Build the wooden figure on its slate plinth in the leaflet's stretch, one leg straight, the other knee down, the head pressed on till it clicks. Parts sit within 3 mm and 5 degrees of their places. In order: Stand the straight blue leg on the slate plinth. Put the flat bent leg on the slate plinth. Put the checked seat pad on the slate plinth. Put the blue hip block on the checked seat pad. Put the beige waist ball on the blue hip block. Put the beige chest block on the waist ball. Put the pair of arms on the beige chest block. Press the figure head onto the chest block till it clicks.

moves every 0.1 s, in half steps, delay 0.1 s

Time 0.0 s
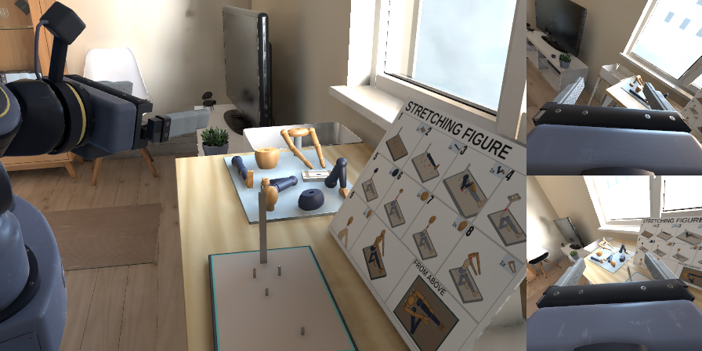C522 R471533390550513586584518448110e391469357 L367551523572509569567468433110e344471474

hold
B502503496
B506512487
B513525474
L500502506 B520537462
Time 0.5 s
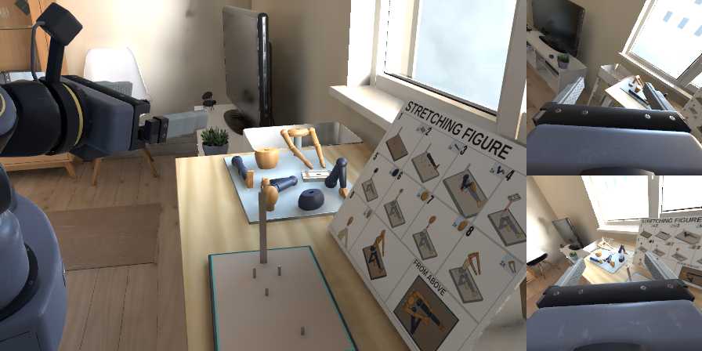C522 R470533390552513584582518446110e390469359 L369551525574509567566468432110e345471476

B526546452
B530552444
R503500500 B532556440
B533557439
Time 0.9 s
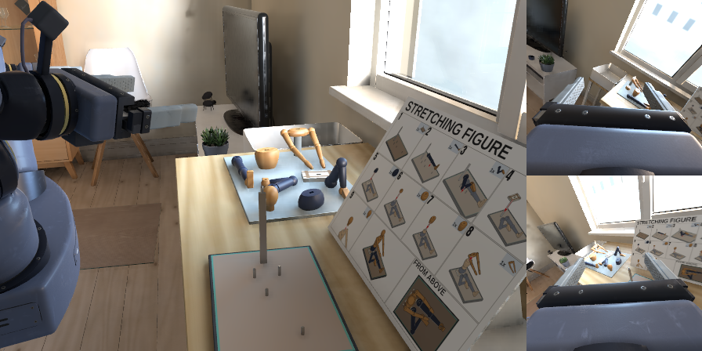C522 R467533399563513576574518435110e384469377 L387551547582509556555468423110e355471499

B531554442
B528550446
B522540457
B516530468
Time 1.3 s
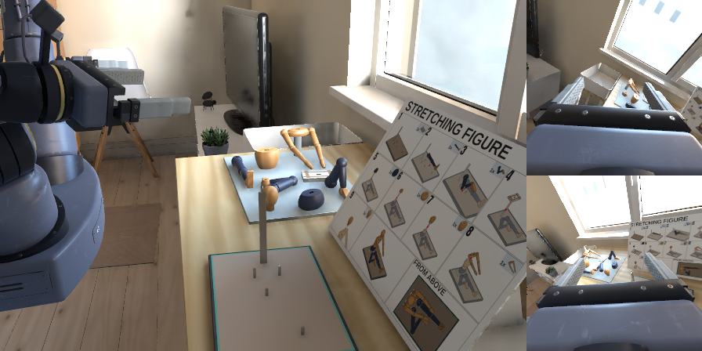C522 R466533410576513564562518423110e380469406 L412551570591509541541467415110e375471531

B509517482
hold
hold
hold
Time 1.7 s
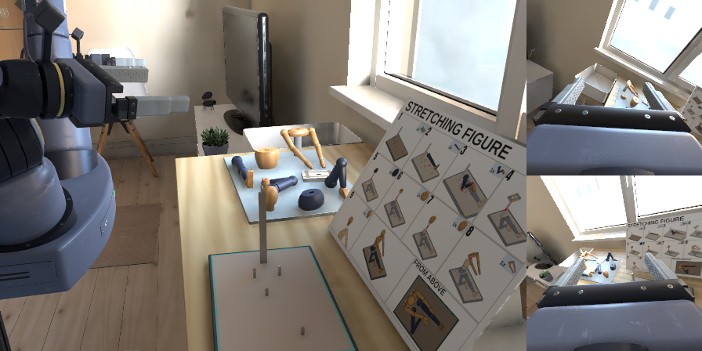C522 R466533412578513562559518421110e380469410 L417551573592509538539468414110e379471535

hold
hold
hold
hold
R504508516497494503497
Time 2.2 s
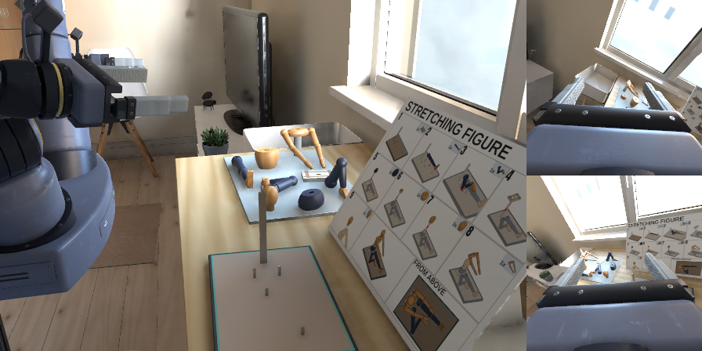C522 R466533412578513562559518422110e380469410 L417551573592509538539468414110e378471535

R508518534494488506490
R514530557490478507500
R518538572486472508483
R521546584483468511500
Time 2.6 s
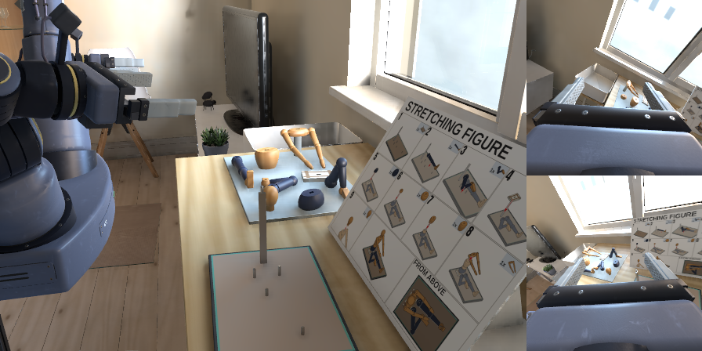C522 R468538420570519569567516428099e382468404 L417551573592509538539467414110e378471535

R519548588482468510493
R521548589482466510500
R519548588480466508493
R521548586482468507500
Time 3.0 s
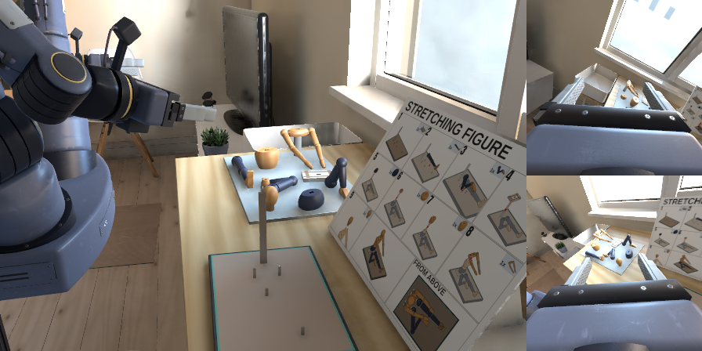C522 R472546436553531579579514441086e390468392 L417551573592509538539468414110e378471535

R521548586480468506493
R521546586479468504500
R521546586479468504493
R521548586479468504500
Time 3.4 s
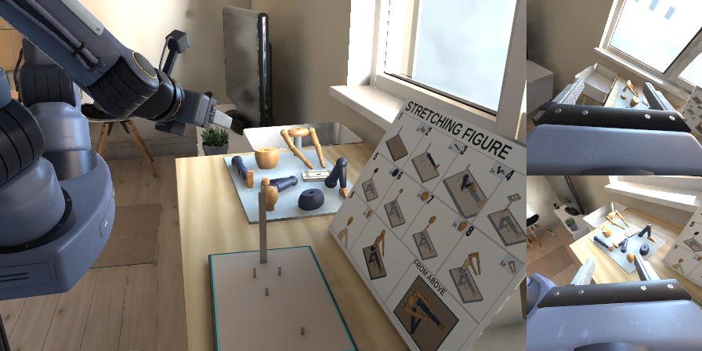C522 R477557456530546583592510461066e419473376 L417551573592509538539468414110e378471535

R522548585479468501492
R522546585477468500500
R522548585477468500493
R522548585479468498500
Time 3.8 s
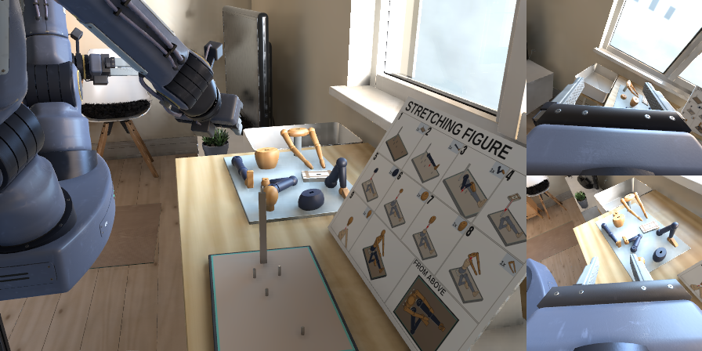C522 R480566471513557581598507480057e438479378 L417551573592509538539468414110e378471535

R523548584479468496493
R523548584477468494500
R523548584477468494493
R522550585479468493500
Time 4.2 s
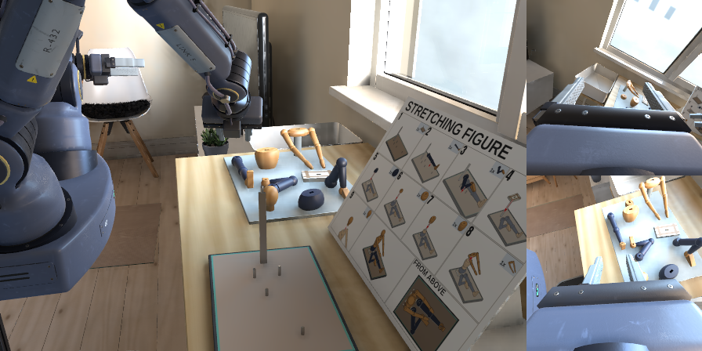C522 R485576489496569572600504502043e455484397 L417551573592509538539468414110e378471535

R521550581482470493497
R514550568487478493500
R507546552492486494500
R501536533
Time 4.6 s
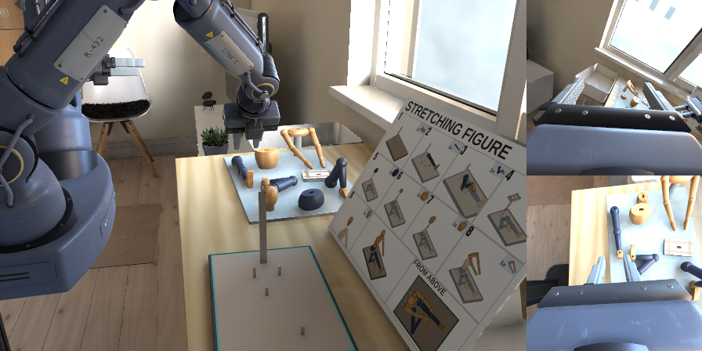C522 R490587506485578560597501522033e463492420 L417551573592509538539467414110e378471535

R497526520499498499500
R497512506
R499502501
hold
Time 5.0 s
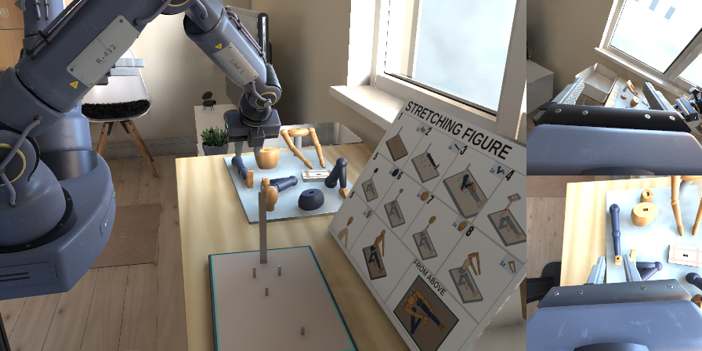C522 R490593511485580558597500525033e466496426 L417551573592509538539468414110e378471535

hold
hold
hold
hold
R499496496
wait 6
R499512507
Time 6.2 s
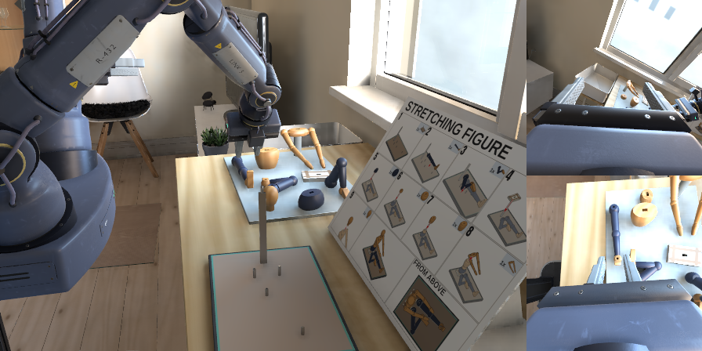C522 R490592511485580558597500525033e466496426 L417551573592509538539467414110e378471535

R497528517
R497546531
R495558538
R493560538
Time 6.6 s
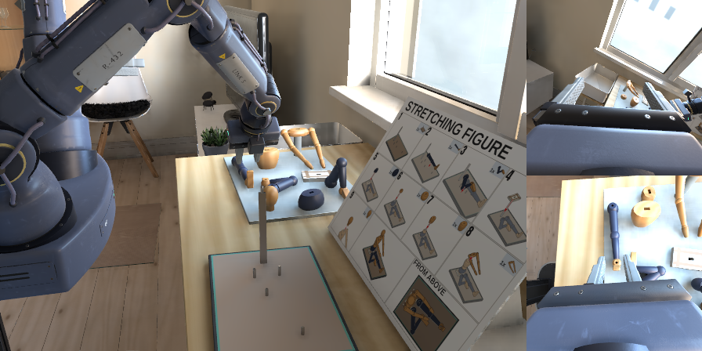C522 R490599515485580558597500525033e468500429 L417551573592509538539468414110e378471535

R491552534
R493540527
R491534520
R494524514
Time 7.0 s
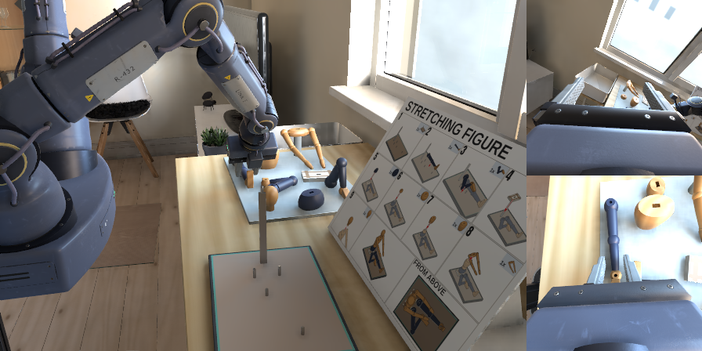C522 R488610523484580558597500525033e471509438 L417551573592509538539467414110e378471535

R496518510
hold
R499502499
hold
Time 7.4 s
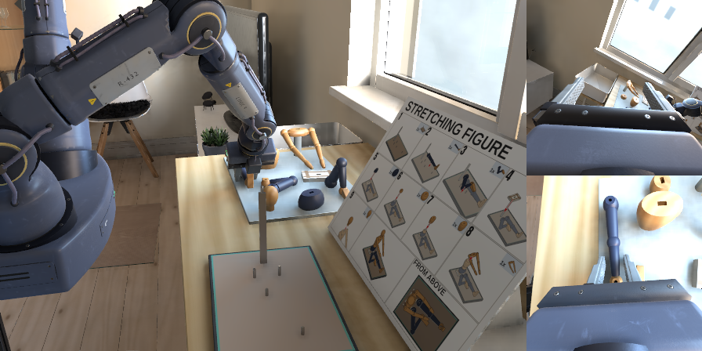C522 R488613524485580558597500525033e472512439 L417551573592509538539468414110e378471535

R499498499500500500475
R499498499
hold
hold
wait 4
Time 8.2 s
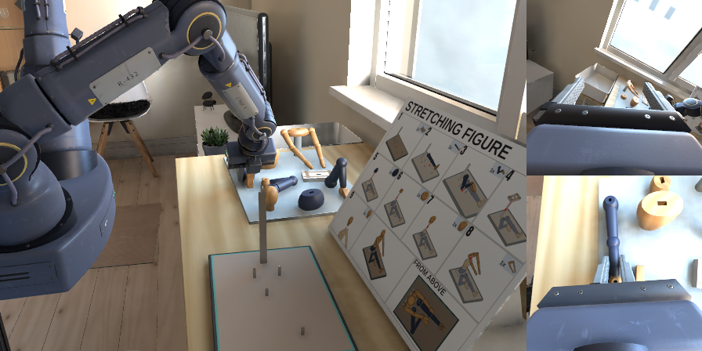C522 R488613524485580558597500525017e472512439 L417551573592509538539467414110e378471535

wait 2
R500478497
R500454492
R504432470
R509424443
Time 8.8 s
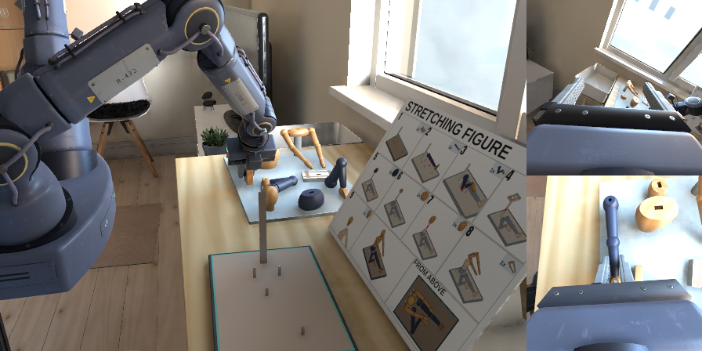C522 R488609524485580558597500525017e470509439 L417551573592509538539467414110e378471535

R516420422500502500500
R518422415e479444422
R518424412
R518424410
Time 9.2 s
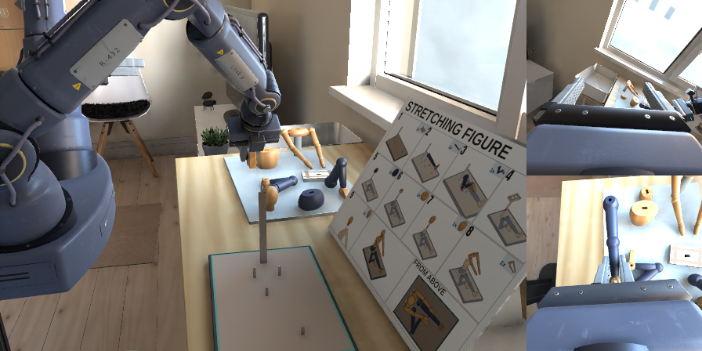C522 R491594510486580558597500524017e466496426 L417551573592509538539467414110e378471535

R516426408500502500500
R516430408
R518440404
R522448397
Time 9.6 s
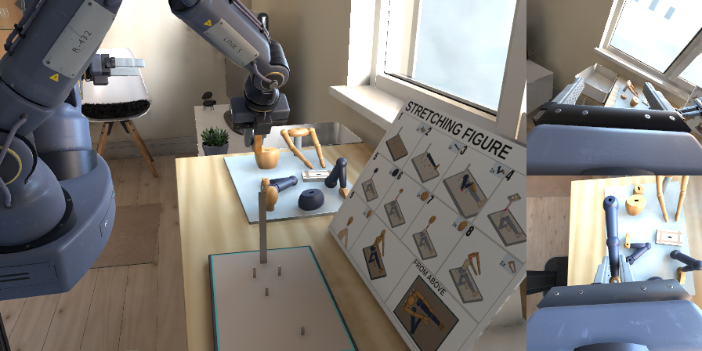C522 R495577490487580559597499523017e457485407 L417551573592509538539468414110e378471535

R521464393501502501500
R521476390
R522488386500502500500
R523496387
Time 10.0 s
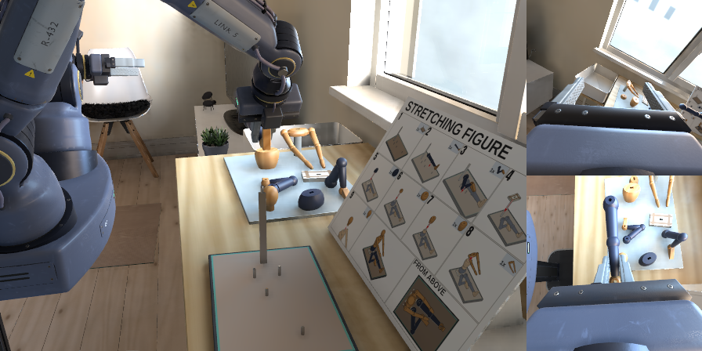C522 R499571471487579559598500522017e453482397 L417551573592509538539468414110e378471535

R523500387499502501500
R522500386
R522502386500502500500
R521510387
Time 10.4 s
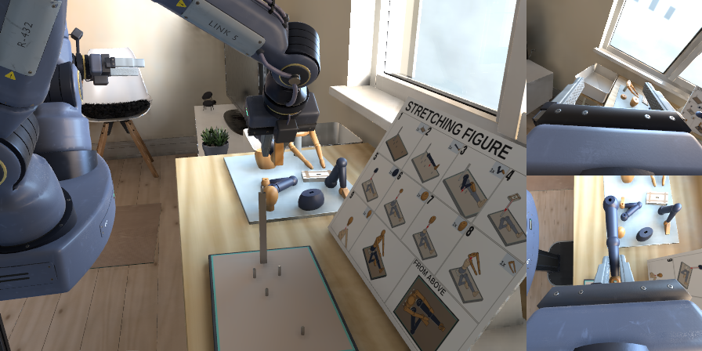C522 R504570447487580559598500521017e450482389 L417551573592509538539468414110e378471535

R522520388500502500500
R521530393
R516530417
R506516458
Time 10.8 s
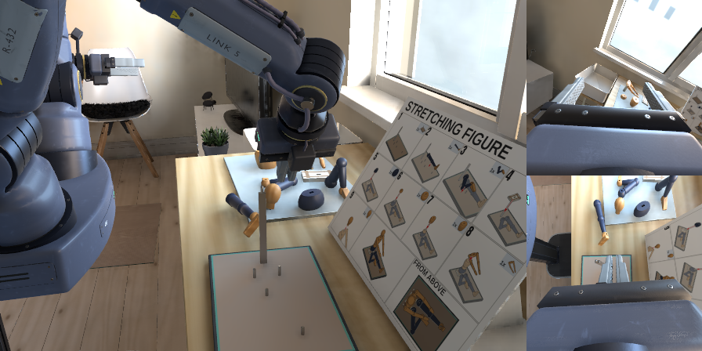C522 R509574425488580559598500520006e450485382 L417551573592509538539468414110e378471535

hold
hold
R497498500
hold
